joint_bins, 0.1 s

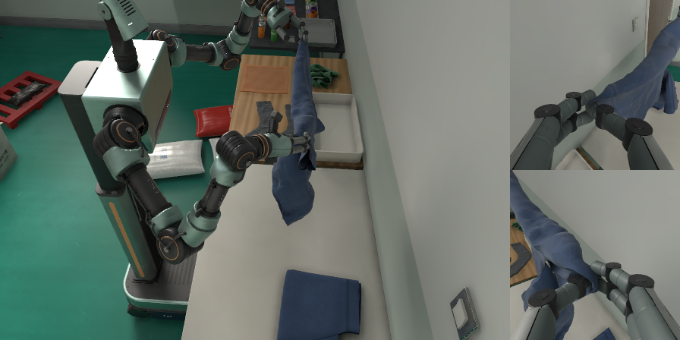R joints 45 40 117 76 -84 68, 573 -220 633, 68 62 -38, 73 -61 31, 0, tips 0 -8 146, 12 3 147, -12 4 148. L joints 51 38 115 75 -89 70, 572 229 660, 69 -62 -38, -73 -62 -31, 0, tips 0 -2 144, 12 -7 149, -12 -8 142. Torso joints 832. Base. Camera 488 -970 1336, -4 67 -74, 100 7 1

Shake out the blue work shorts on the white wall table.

129 127 129 127 127 129 0 128 128 128 128 128 128 128 128 128 127 130 128 130 130 128 0 128 128 128 128 128 128 128 128 128 128 128 128 128
